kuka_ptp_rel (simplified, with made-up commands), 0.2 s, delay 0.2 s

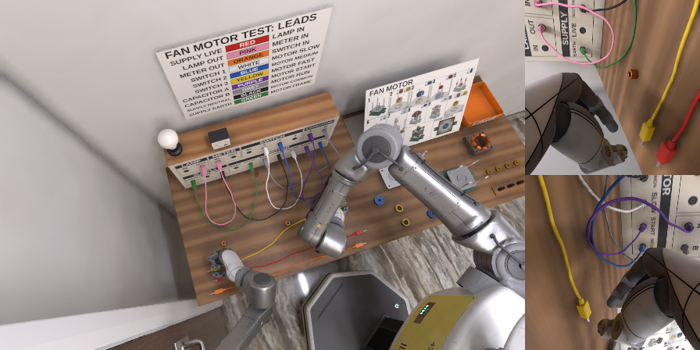R joints 95 28 -119 108 -109 102 -72, 455 -228 49, -30 -68 -66, 92 -40 -1, 9, tips 16 33 134, 16 68 136, 7 47 80, -11 44 71. L joints 83 52 -122 116 6 -73 72, 658 232 56, 43 61 -67, -82 58 0, 9, tips 16 -32 134, 17 -69 135, 7 -47 80, -11 -43 71. Torso joints 753. Base. Camera 480 174 1187, 22 -25 -94, -77 -64 -1

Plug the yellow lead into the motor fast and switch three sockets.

R: GRIP(9.1)
L: PTP_REL {A1 -0.01, A2 0.02, A3 0.09, A4 -0.08, A5 0.17, A6 0.16, A7 0.02}
L: GRIP(9.6)
